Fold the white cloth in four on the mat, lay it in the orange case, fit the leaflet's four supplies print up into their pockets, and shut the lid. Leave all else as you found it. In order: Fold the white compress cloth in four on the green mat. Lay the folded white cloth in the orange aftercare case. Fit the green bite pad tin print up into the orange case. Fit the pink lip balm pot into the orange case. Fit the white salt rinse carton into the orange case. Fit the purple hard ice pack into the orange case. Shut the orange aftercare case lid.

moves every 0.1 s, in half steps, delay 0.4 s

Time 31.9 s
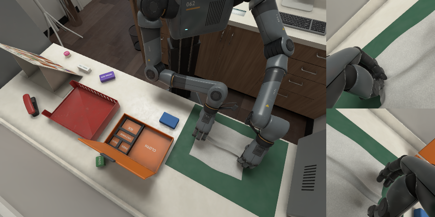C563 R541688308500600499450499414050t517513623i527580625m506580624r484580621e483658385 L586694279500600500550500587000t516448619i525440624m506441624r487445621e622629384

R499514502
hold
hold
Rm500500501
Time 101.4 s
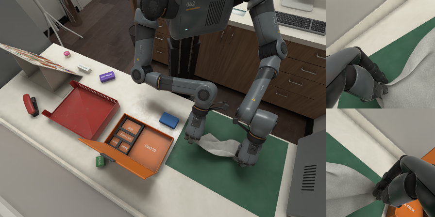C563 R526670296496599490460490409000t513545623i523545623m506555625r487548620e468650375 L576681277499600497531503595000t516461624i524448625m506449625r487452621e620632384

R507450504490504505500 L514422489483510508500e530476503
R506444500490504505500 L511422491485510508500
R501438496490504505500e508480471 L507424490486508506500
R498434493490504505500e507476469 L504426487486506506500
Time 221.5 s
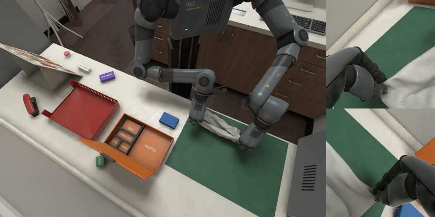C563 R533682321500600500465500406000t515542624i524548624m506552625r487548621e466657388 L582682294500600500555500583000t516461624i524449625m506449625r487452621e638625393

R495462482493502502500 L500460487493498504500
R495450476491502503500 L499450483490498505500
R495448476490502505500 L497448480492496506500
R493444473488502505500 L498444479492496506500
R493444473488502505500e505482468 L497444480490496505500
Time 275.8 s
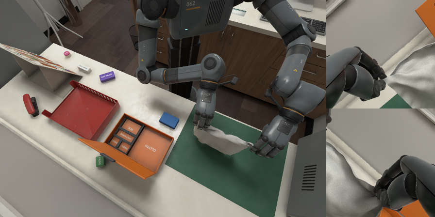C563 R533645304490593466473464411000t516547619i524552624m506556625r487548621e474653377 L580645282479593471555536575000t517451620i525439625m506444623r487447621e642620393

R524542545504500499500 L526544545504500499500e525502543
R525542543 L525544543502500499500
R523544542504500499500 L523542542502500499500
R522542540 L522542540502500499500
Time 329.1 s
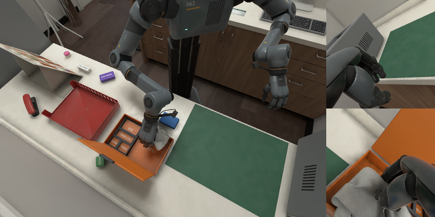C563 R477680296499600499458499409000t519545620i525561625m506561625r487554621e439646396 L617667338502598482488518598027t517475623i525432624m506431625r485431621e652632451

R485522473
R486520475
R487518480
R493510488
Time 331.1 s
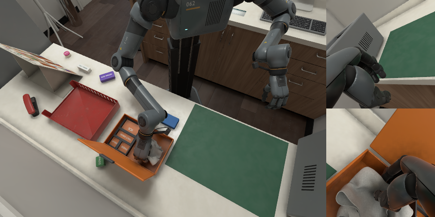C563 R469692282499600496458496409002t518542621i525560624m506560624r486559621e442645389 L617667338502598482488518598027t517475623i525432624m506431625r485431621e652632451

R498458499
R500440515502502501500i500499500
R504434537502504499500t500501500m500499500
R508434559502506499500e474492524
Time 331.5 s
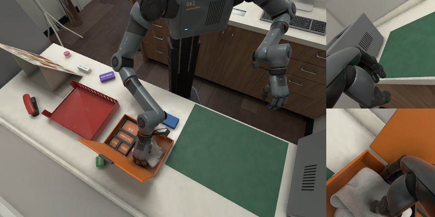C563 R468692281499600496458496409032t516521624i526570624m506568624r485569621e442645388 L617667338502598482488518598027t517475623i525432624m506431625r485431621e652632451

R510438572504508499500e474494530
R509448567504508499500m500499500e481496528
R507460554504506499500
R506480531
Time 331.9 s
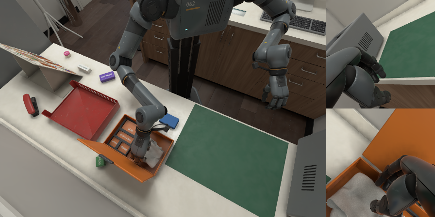C563 R469680284499600497457497410030t517524624i526569625m506571625r485569621e440644389 L617667337502598482488518598027t517475623i525432624m506431625r485431621e652632451

hold
R500500500
hold
hold
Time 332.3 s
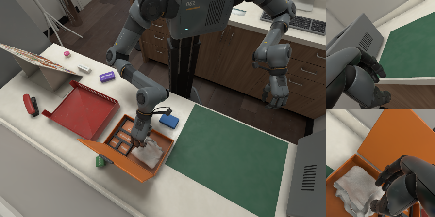C563 R471669298500600498452498412028t517524624i526569625m506569625r485569621e435643395 L617667338502598482488518598027t517475623i525432624m506431625r485431621e652632451

Rt500496500i500506501m500502500r500499500
Rt500485502i501517502m500511502r501490495
Rt500472501i503529501m500525502r502475477
Rt501470498i503529498m500532500r502471456
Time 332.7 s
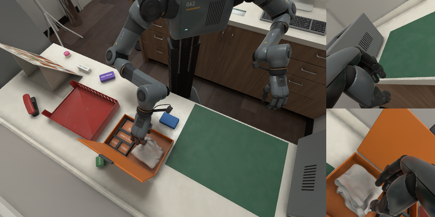C563 R471668299499600499452499412028t517524624i526569625m506569625r485569621e435643395 L617667338502598482488518598027t517475623i525432624m506431625r485431621e652632451

Rt501477496m500527498r501481457
Ri501510497r500494472
Rr500501487
Rr500502494
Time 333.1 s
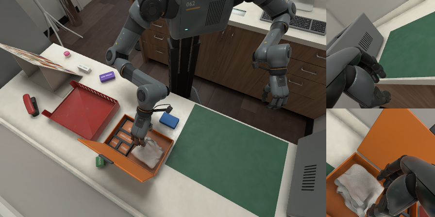C563 R471668299499600499452499412068t516504626i528592627m506586627r487551607e435643395 L617667338502598482488518598027t517475623i525432624m506431625r485431621e652632451

hold
Rt499505501i500499500m500499500
R483500509498494499500t499510502i499494502m500494500
R456498521499486498500t500510501i499489501m500488500
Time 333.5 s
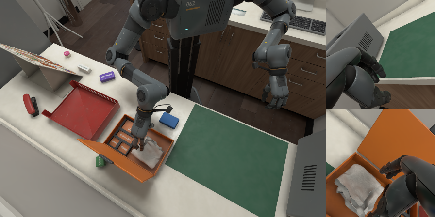C563 R471668299499600499452499412096t517488622i529606624m506607625r487539569e435643395 L617667338502598482488518598027t517475623i525432624m506431625r485431621e652632451

R426498532497478497500t500507501i499486501m500488500
R405498541494472498500t500504500m500490500
R394496548492468498500t500504500i500497500m500495500
R390496549492466498500t500505500m500498500r500500499
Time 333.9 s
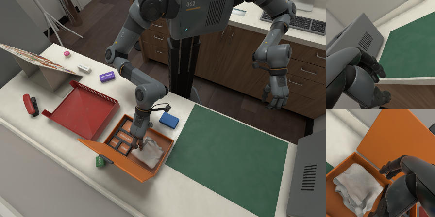C563 R469668300500600499455499411093t517494623i529603624m506603625r487541567e434642397 L617667337502598482488518598027t517475623i525432624m506431625r485431621e652632451

R390496549494466498500t500500499
R390496547494466498500t500503500i500499500m500498500
R390500543494464498500t500511500i500494500m500493499r500500498
R385504535494464498500t500501501i500499500m500499500r500499500
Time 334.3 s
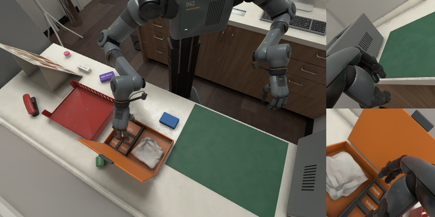C563 R445668310503600495479496402074t517501624i528592625m506592625r487541567e423633423 L617667338502598482488518598027t517475623i525432624m506431625r485431621e652632451

R388506513494464498500t500498500r500500501
R392512485495466496500e485484460
R405516453495470496500m500502500
R423520429497474497500
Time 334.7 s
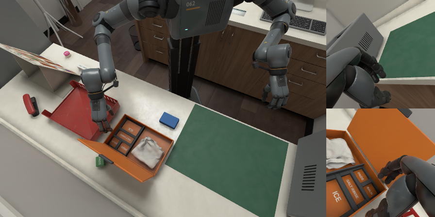C563 R422667319506599492505491401063t517508624i527588625m506587624r487540565e418621437 L617667338502598482488518598027t517475623i525432624m506431625r485431621e652632451

R437520417498478499500
R446520415498482499500
R457518425498484499500
R470514439500488500500e526490391
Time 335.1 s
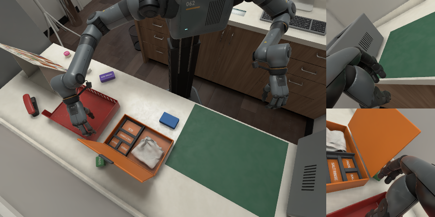C563 R403669313511599490525487404071t517503624i528590625m506591625r487541567e416619429 L617667338502598482488518598027t517475623i525432624m506431625r485431621e652632451

R476514447499492502500e529484396
R482512449498492501500
R511518449498492501500
R537524451499492502500
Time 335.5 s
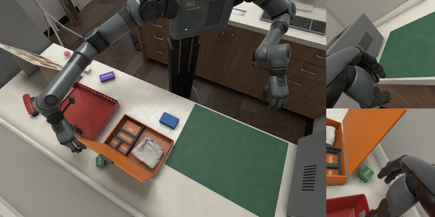C563 R392673296515598490538485409072t517502624i528591625m506591625r487541567e419621400 L617667338502598482488518598027t517475623i525432624m506431625r485431621e652632451

R554526459
R561522470500498500500
R556522481500498500500
R544516484
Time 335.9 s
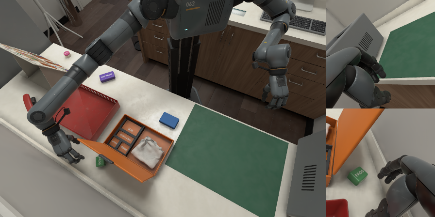C563 R392677286516598490543484411072t517502624i528591625m506591625r487541567e427617378 L617667338502598482488518598027t517475623i525432624m506431625r485431621e652632451

R526508491
hold
R501500498
hold
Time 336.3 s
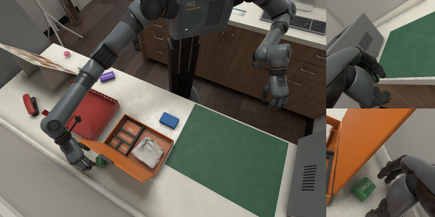C563 R404682279515598491545485412072t517502624i528591625m506591625r487541567e430621376 L617667338502598482488518598027t517475623i525432624m506431625r485431621e652632451

hold
R515510498
R529520494
R533526493500502500500
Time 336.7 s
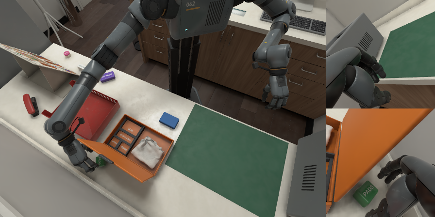C563 R406682278515598490545484412072t517502624i528591625m506591625r487541567e431623377 L617667338502598482488518598027t517475623i525432624m506431625r485431621e652632451

R528528491
R516532496
R505526497
R500516500
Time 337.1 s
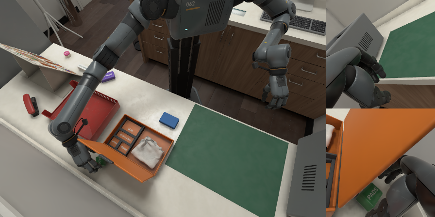C563 R410685277515598490545484412072t517502624i528591625m506591625r487541567e431624377 L617667338502598482488518598027t517475623i525432624m506431625r485431621e652632451

hold
hold
Rt500503500i500499500m500497500
Rt500509500i499494500m500492500
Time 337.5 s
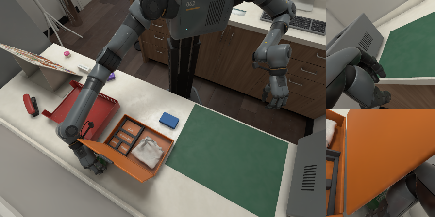C563 R413691276515598490544484412072t517502624i528591625m506591625r487541567e433627376 L617667338502598482488518598027t517475623i525432624m506431625r485431621e652632451

Rt500512500i499490500m500488500
Rt500512500i499490500m500488500
R500500500t500511500i499490500m500488500
Rt500504500m500495500
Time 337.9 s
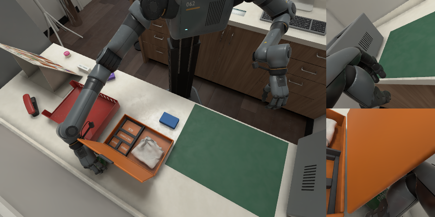C563 R413691277515598490544484412070t517504624i528590625m506590625r487541567e434627376 L617667338502598482488518598027t517475623i525432624m506431625r485431621e652632451

Rt500498500i500500499m500499500
Rt501505499i500499499m500499499r500500499
Rt501512498i500496499m500496498r500500497
Rt501517497i499493499m500494498
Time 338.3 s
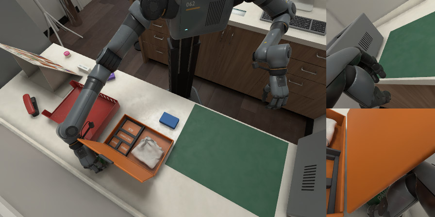C563 R413691276515598490544484412048t517514624i527580625m506576625r487541567e434627376 L617667338502598482488518598027t517475623i525432624m506431625r485431621e652632451

Rt501515498m500493498r500500497
Rt501515498i499490499m500491498r500500497
R500498500r500500497
R500492500r500500497
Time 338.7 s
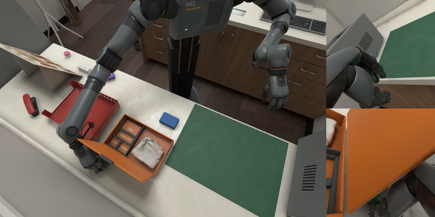C563 R413691276515598490544484412046t517515623i527581624m506576624r487541565e434627376 L617667338502598482488518598027t517475623i525432624m506431625r485431621e652632451

R500482500t502516498r500500497
R500472500
R502466501r500501497
R501464502
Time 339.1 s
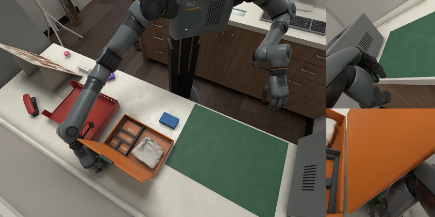C563 R413691276515598490544484412046t516515623i527580624m506575624r487541562e434627376 L617667338502598482488518598027t517475623i525432624m506431625r485431621e652632451

R499466502
R500478500m500493499r500501499
hold
hold
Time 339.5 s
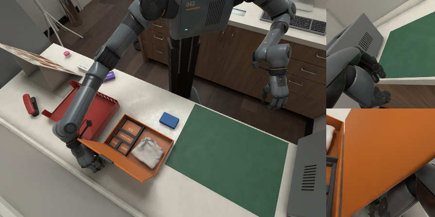C563 R413685276515598490545484412046t517515623i527579624m506575624r487541558e431626379 L617667338502598482488518598027t517475623i525432624m506431625r485431621e652632451

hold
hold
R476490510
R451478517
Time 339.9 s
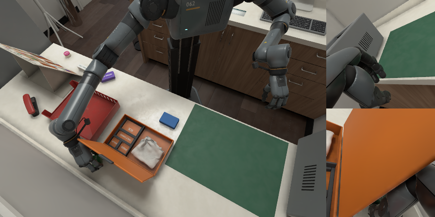C563 R413681276515598490544484412046t517515623i527579624m506575625r486542557e430625380 L617667338502598482488518598027t517475623i525432624m506431625r485431621e652632451

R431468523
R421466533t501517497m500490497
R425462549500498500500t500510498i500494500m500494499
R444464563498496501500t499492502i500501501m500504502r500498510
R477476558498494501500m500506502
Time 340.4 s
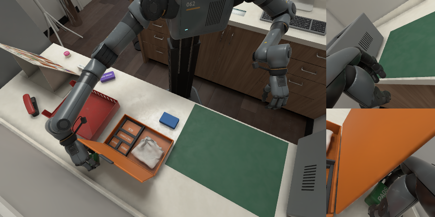C563 R408679278515598490544484412044t517516623i526577624m506575625r486542557e429624380 L617667338502598482488518598027t517475623i525432624m506431625r485431621e652632451

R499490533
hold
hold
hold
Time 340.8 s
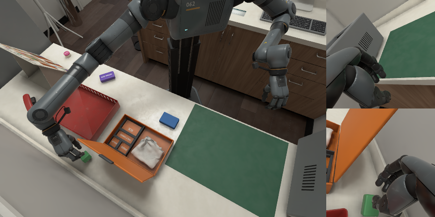C563 R393672288515598489546483413019t518532621i526569624m506566623r487542558e424618383 L617667337502598483488518598027t517475623i525432624m506431625r485431621e652632451

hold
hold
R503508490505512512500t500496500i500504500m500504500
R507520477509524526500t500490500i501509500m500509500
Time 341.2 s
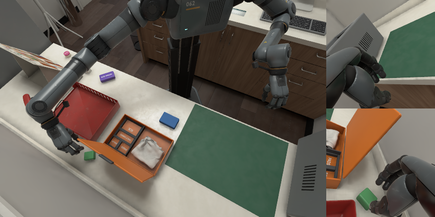C563 R393670292515598489547483414034t517522623i526572625m506572624r487540567e422619388 L617667338502598482488518598027t517475623i525432624m506431625r485431621e652632451

R511528470510528530500t500489500i501511500m500511500
R512528468509530532500
R512532468509530532500
R513534469508528529500
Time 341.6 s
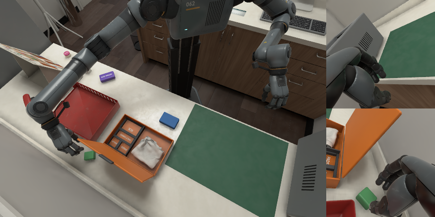C563 R393671291512599490545486412035t517521624i526573625m506573624r487540567e422619389 L617667338502598482488518598027t517475623i525432624m506431625r485431621e652632451

R517540478504520522500
R520546489502510513500
R517542499
R513536500
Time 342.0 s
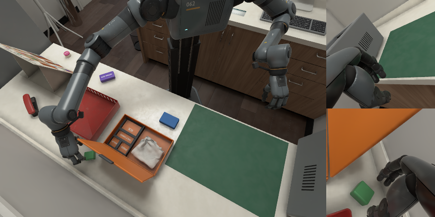C563 R393677285487599499526502403056t517511624i527583625m506583624r487541567e421620391 L617667338502598482488518598027t517475623i525432624m506431625r485431621e652632451

R510530501
R512526501t500504500i500497500m500497500
R506514502t500510500i499491500m500492500
R502506501t500513500i499488500m500488500
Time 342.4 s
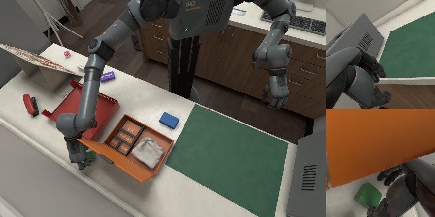C563 R397686282477597503516507402056t517510624i527583625m506584624r487541567e424624389 L617667338502598482488518598027t517475623i525432624m506431625r485431621e652632451

Rt500511500i499488500m500488500
Rt500501500i500499500m500499500
Rt501507498i500498499m500499499r500500498
Rt501515497i500495499m500497498r500500497
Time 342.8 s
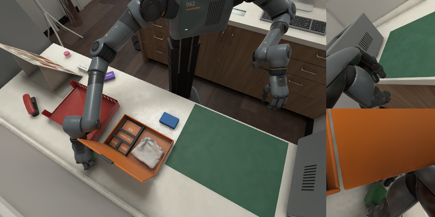C563 R398691282477597503516507402050t517514624i527580625m506581624r487541567e425627389 L617667338502598482488518598027t517475623i525432624m506431625r485431621e652632451

Rt501517497i499493499m500494498
Rt501517497i499489499m500491498r500500497
Ri499489498m500490498r500500497
Rt502517496
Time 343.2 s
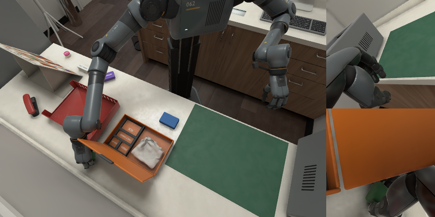C563 R398692282477597503516507402039t517519624i526575625m506574625r487541567e426627389 L617667338502598482488518598027t517475623i525432624m506431625r485431621e652632451

Rr500500497
R500498500
R498492501
R494484500r500501497
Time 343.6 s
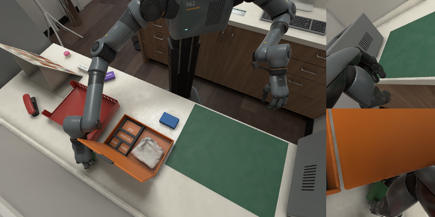C563 R398692282477597503516507402036t517521623i526574625m506574624r487541563e426627389 L617667338502598482488518598027t517475623i525432624m506431625r485431621e652632451

R490474499
R488466499
R486460498
R486460498r500501499
